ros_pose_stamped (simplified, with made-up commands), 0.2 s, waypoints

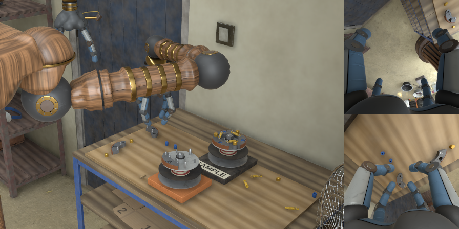R 665 -206 127, -2 0 -100, 8 100 0, 59, tips 0 -39 179, 40 0 179, 0 39 178, -40 0 179. L 665 187 312, 0 0 -100, 0 -100 0, 195, tips 0 110 179, 110 0 179, 0 -110 179, -110 0 179. Camera -689 -1043 900, 79 44 -43, 50 -87 2
right_pose: {position: {x: 0.6648, y: -0.2056, z: 0.1266}, orientation: {x: -0.041, y: -0.999, z: 0.002, w: 0.009}}
right_gripper: {position: 0.0587}
right_thumb: {thumb_x: 0.0000, thumb_y: -0.0395, thumb_z: 0.1792}
right_index: {index_x: 0.0401, index_y: 0.0001, index_z: 0.1791}
right_middle: {middle_x: -0.0001, middle_y: 0.0389, middle_z: 0.1784}
right_ring: {ring_x: -0.0401, ring_y: -0.0001, ring_z: 0.1790}
left_pose: {position: {x: 0.6647, y: 0.1874, z: 0.3123}, orientation: {x: -1.000, y: 0.000, z: 0.001, w: 0.001}}
left_gripper: {position: 0.1954}
left_thumb: {thumb_x: 0.0000, thumb_y: 0.1098, thumb_z: 0.1788}
left_index: {index_x: 0.1098, index_y: 0.0000, index_z: 0.1788}
left_middle: {middle_x: 0.0000, middle_y: -0.1098, middle_z: 0.1788}
left_ring: {ring_x: -0.1098, ring_y: 0.0000, ring_z: 0.1788}

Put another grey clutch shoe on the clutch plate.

right_pose: {position: {x: 0.6977, y: -0.1765, z: 0.1077}, orientation: {x: 0.033, y: -0.999, z: 0.002, w: 0.005}}
right_gripper: {position: 0.0590}
right_index: {index_x: 0.0402, index_y: 0.0002, index_z: 0.1791}
right_middle: {middle_x: -0.0001, middle_y: 0.0391, middle_z: 0.1784}
right_ring: {ring_x: -0.0400, ring_y: 0.0002, ring_z: 0.1796}
left_pose: {position: {x: 0.6648, y: 0.1873, z: 0.3121}, orientation: {x: -1.000, y: 0.000, z: 0.001, w: 0.001}}
